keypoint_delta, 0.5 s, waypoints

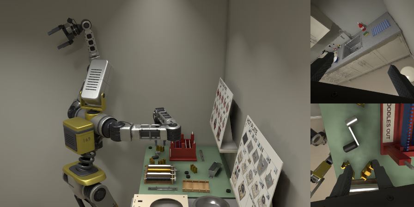R 22 829 1863, 0 100 1, 99 0 10, 41. L -602 182 1932, -89 42 -20, 21 75 63, 110. Base. Camera 1806, 0 29 96, 100 1 0

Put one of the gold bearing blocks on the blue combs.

R450536447487499484508501512 L500500500 B500500500
